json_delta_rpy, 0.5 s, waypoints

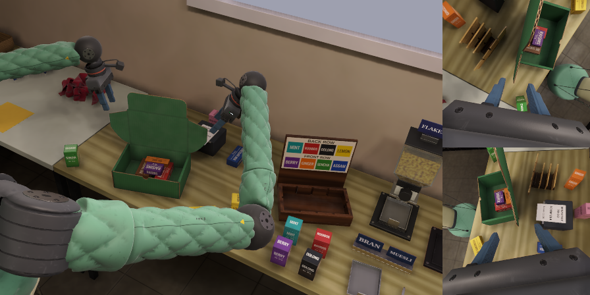R 894 -310 243, -7 54 -84, 99 13 0, 75. L 841 79 259, 3 -23 -97, -99 -14 0, 45. Base. Camera -295 -667 1143, 75 21 -63, 31 -95 5

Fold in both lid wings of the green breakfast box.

{"right": {"position": {"x": -3.8, "y": 31.8, "z": -48.9}, "rotation": {"roll": 0.0, "pitch": -0.4, "yaw": 0.0}, "grip": 0.26}, "left": {"position": {"x": 3.1, "y": -13.3, "z": -56.8}, "grip": 0.24}}
